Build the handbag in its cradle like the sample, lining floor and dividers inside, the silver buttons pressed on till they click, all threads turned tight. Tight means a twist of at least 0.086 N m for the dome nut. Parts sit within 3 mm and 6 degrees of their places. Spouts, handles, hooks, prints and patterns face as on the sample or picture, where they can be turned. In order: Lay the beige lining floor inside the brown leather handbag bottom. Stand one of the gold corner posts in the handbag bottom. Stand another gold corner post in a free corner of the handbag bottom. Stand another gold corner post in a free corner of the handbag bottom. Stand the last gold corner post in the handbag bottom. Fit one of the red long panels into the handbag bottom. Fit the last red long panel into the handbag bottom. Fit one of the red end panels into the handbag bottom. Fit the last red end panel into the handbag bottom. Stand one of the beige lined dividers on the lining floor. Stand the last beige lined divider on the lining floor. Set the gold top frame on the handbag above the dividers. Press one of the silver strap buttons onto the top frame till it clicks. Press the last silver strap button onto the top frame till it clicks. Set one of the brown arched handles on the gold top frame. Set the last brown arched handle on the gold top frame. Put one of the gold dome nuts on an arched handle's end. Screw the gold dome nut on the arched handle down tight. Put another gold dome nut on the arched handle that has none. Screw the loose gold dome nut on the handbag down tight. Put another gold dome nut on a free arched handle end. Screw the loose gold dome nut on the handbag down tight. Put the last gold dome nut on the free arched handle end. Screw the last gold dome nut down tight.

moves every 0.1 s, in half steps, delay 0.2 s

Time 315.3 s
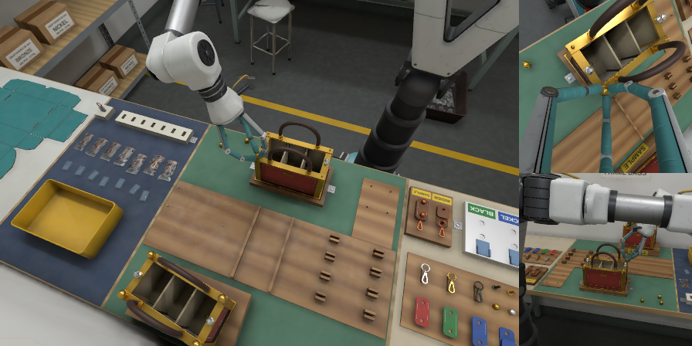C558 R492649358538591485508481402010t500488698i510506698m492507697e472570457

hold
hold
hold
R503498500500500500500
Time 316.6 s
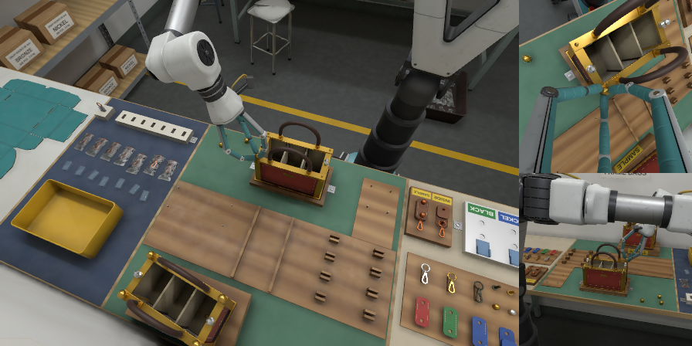C558 R492649358538591485519477405012t500487698i509508698m489504698e472570456

R504498501449372521500t500498500i501499499m500502500
R506496500449368526500
R508496500458370534500
R515496498477384549500
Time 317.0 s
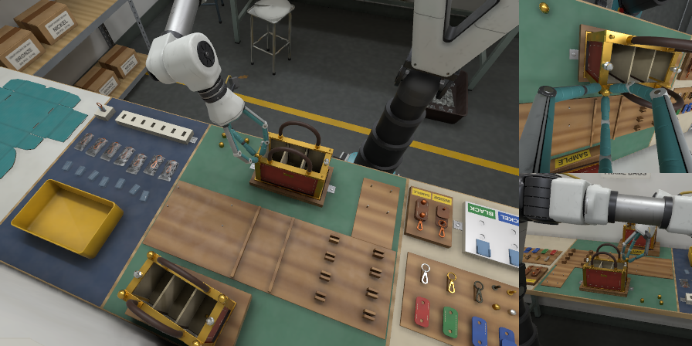C558 R492650358538591486572461443017t500485698i511508698m487507698e472571457

R518496495496404564500i501501500m501501499e488496443
R520494493509430565500
R515494492511452556500m502500499
R510494495509472535500m500499500
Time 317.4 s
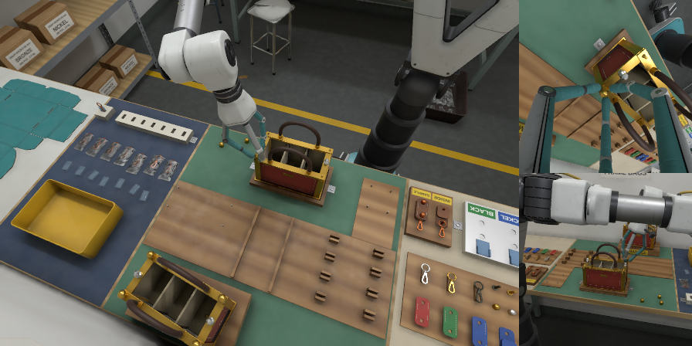C558 R493650359520598494598480502018t500484698i512508698m487509698e471571453

Rt500498501i502500501m498500501
Ri503501501m497501501
R501498501t500498501i503501501m497501501
hold
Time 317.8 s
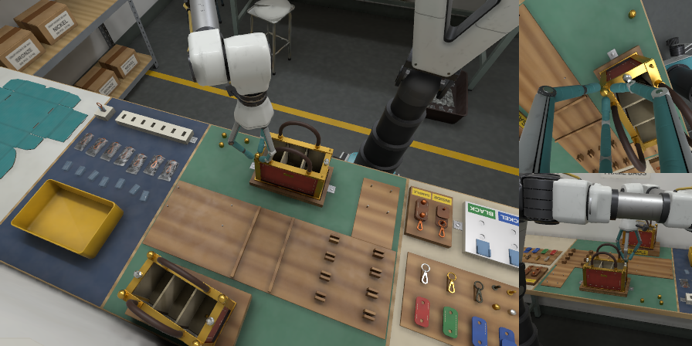C558 R492650358501600500598499518019t500483699i513509698m487508698e469571444

Rt500499500i502500501
Rt500505500i497498501m503498501
R504498501t500505500
R504498501500502500500t500505500i495497500m504498500
Rt500505500i495497500m505497500
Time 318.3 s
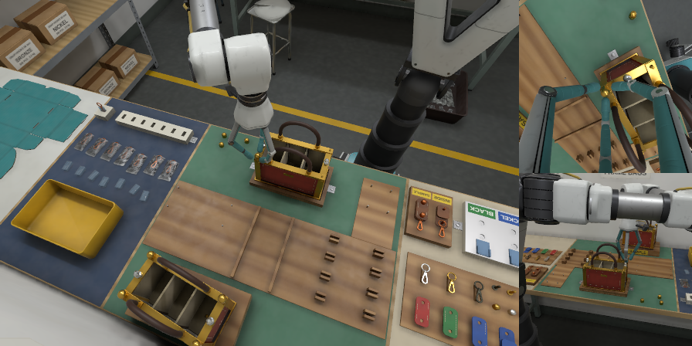C558 R492650358501600500598499518019t500485699i514508700m486508700e469571443

R503498503500504500500t500501500i495497500m505497500
Rt500504499i496497498m505497498
R503498503500504500500t500509496i490494495m511493495
Rt500514494i484491492m518490491
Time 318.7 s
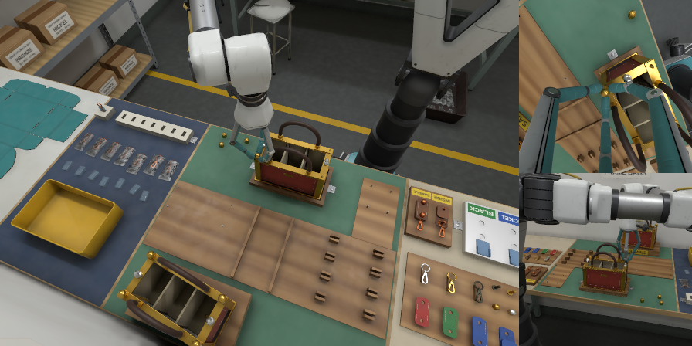C558 R492650358501600500599499517013t500487700i510506700m488507701e469571443

R504496501500518500500
R504496501501544501500t500509497i490495496m512492495
R504496501501568501500
R504496501500584500500t500508497i490496496
